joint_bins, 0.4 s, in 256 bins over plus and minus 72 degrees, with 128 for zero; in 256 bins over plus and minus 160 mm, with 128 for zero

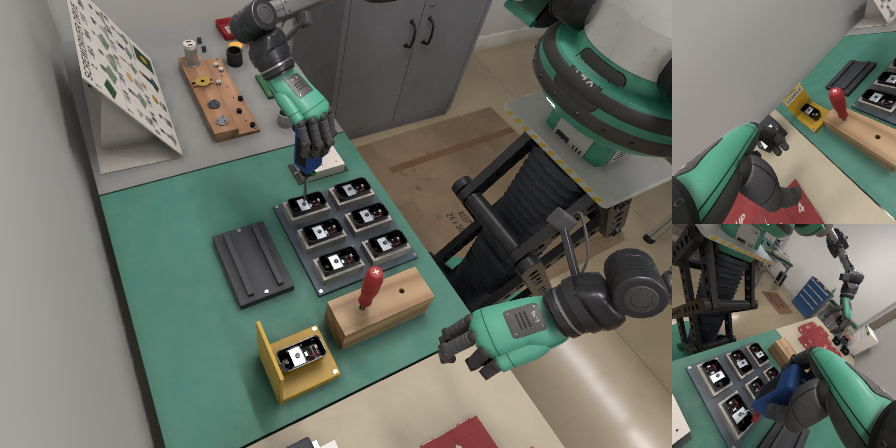R joints 64 47 -60 77 112 -93 -88, 482 -201 1003, -4 9 -99, -42 90 10, 36, tips 19 20 124, 22 71 125, 4 70 125, -13 66 121, -27 67 109. L joints 110 81 -121 129 59 -47 45, 441 243 1005, -1 -3 -100, -97 26 0, 54, tips 15 -12 124, 23 -81 125, 6 -81 126, -10 -40 66, -21 -40 59. Torso joints 345. Base. Camera 775 337 1584, -35 -49 -80, -89 45 11

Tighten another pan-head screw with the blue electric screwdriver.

128 130 129 132 129 128 131 55 127 129 128 128 128 128 128 128 128 128 128 128 128 128 128 128 128 128 128 128 128 128 143 128 128 128 128 128 128 128 128 128 128 128 128 128 128 128 128 128 128 128
